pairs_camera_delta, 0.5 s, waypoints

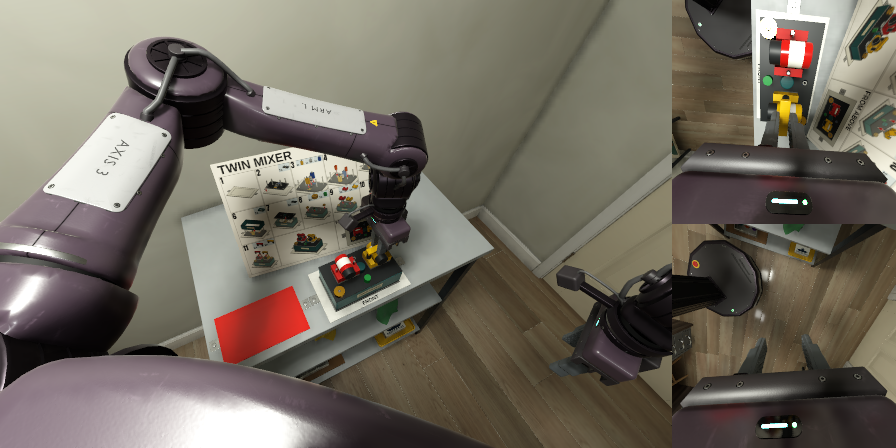R 373 210 467, 0 60 80, 69 -58 43, 50. L 97 49 653, 1 61 79, -44 -71 55, 13. Base. Head 17 53. Camera 693, 0 -60 -80

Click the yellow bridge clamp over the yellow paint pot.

R: position x=+0 y=+0 z=+0 | L: position x=-1 y=+8 z=+10 rotation rx=+0.4 ry=+0.2 rz=+0.3 grip=-13 | base forward=+0 left=+0 turn_left=+0.0
